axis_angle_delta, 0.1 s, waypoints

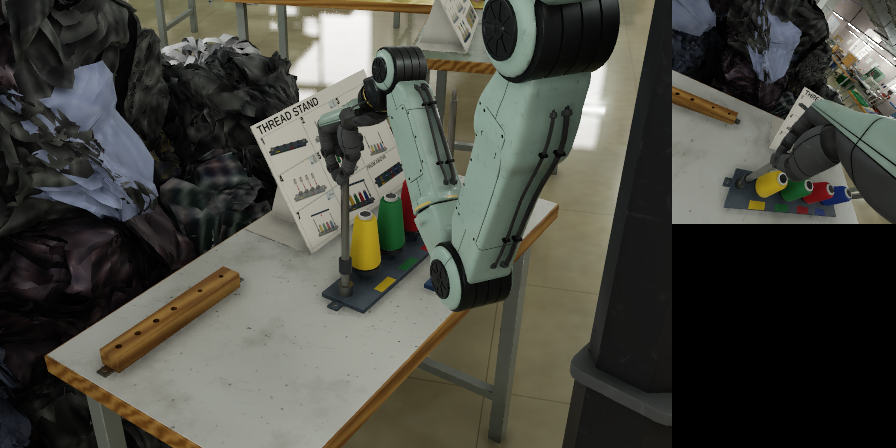R 547 -166 1037, 1 0 -100, 99 -15 1, 0, tips 27 47 147, 23 65 149, 8 53 83, -14 50 75. Camera -335 761 1695, 60 -62 -51, -72 -69 -1

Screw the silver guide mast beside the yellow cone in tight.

position: -0.2 -0.7 0.1; rotation: -0.69 -0.59 -0.42 0.7; gripper: 0.9; thumb: -0.3 -1.2 0.2; index: -0.2 0.9 0.1; middle: 0.0 0.0 0.0; ring: 0.0 0.0 -0.1
